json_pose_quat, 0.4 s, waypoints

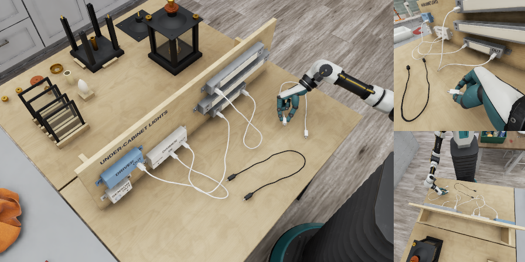R 466 -255 54, -22 65 -72, 97 24 -8, 1, tips 15 35 124, 18 57 126, 6 44 63, -10 41 56, -22 41 52. Base. Camera 409 569 1058, 27 -50 -82, -89 -47 0
{"arm": {"position": [0.466, -0.255, 0.054], "rotation": [0.314, -0.586, -0.721, -0.197], "gripper": 0.001, "thumb": [0.015, 0.035, 0.124], "index": [0.018, 0.057, 0.126], "middle": [0.006, 0.044, 0.063], "ring": [-0.010, 0.041, 0.056], "little": [-0.022, 0.041, 0.052]}, "base": [0.000, 0.000, 0.000]}

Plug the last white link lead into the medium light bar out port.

{"arm": {"position": [0.486, -0.282, 0.102], "rotation": [0.393, -0.717, -0.550, -0.171], "gripper": 0.000, "thumb": [0.018, 0.046, 0.121], "index": [0.017, 0.047, 0.123], "middle": [0.006, 0.045, 0.063], "ring": [-0.010, 0.043, 0.056], "little": [-0.022, 0.042, 0.051]}}
